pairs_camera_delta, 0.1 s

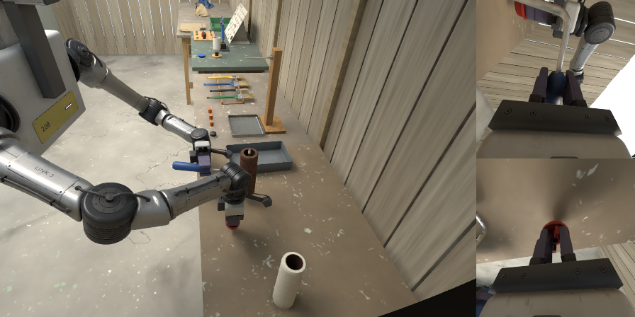R -18 191 876, -5 78 62, 10 62 -78, 16. L -114 36 952, 19 62 -76, 4 -78 -62, 28. Base. Camera 753, 4 -78 -62

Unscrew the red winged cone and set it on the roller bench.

R: position x=+0 y=+13 z=+10 rotation rx=+0.1 ry=+0.3 rz=-0.2 grip=-16 | L: position x=+0 y=+0 z=+0 rotation rx=+0.0 ry=-0.2 rz=+0.1 grip=-27 | base forward=+0 left=+0 turn_left=+0.0
